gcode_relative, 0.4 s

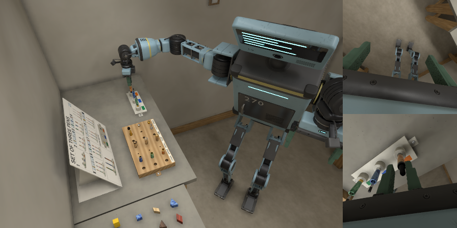R 172 -793 114, 0 0 -100, -85 -53 0, 22. L 483 194 413, 0 0 -100, 0 -100 0, 110. Base. Camera 1069 91 988, -61 -40 -68, -53 85 -2

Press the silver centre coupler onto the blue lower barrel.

T1 G91 G1 X0.0 Y0.3 Z22.6
